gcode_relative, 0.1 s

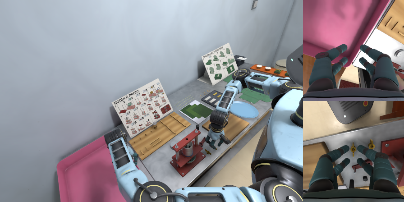R 308 -99 46, 0 0 -100, 44 90 0, 17, tips 19 -17 131, 19 16 131, -19 17 131, -19 -17 131. L 564 330 175, 0 0 -100, 18 -98 0, 28, tips 18 22 131, 19 -22 131, -19 -23 131, -19 23 131. Base. Camera 161 458 832, 59 -53 -61, -75 -64 -17

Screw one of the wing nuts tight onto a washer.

T1 G91 G1 X-0.1 Y0.0 Z-6.7 A0.0 B0.0 C0.0 S18.0
T2 G91 G1 X0.0 Y0.0 Z0.0 A0.0 B0.0 C0.0 S28.5
